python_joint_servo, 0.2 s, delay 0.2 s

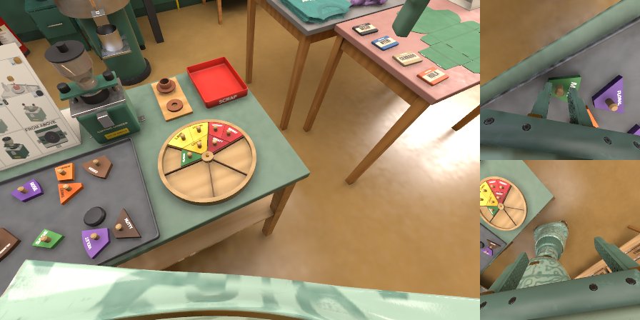R joints 135 46 -92 110 -103 132 -160, 362 -197 1285, 0 0 -100, 0 -100 0, 110. L joints 26 90 -88 48 165 -55 -155, 143 764 839, 1 -2 -100, 98 -21 2, 28. Torso joints 374. Base. Camera 122 6 1396, 53 4 -85, 8 -100 0
right.servo_j([2.348, 0.795, -1.602, 1.918, -1.793, 2.303, -2.790])
right.gripper.move(0.110)
left.servo_j([0.455, 1.568, -1.540, 0.834, 2.873, -0.967, -2.712])
left.gripper.move(0.028)
torso.move(0.374)
base.move(0.000, 0.000, 0.000)

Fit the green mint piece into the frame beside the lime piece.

right.servo_j([2.348, 0.794, -1.603, 1.920, -1.791, 2.301, -2.786])
left.servo_j([0.403, 1.575, -1.508, 0.854, 2.880, -0.937, -2.720])
left.gripper.move(0.000)
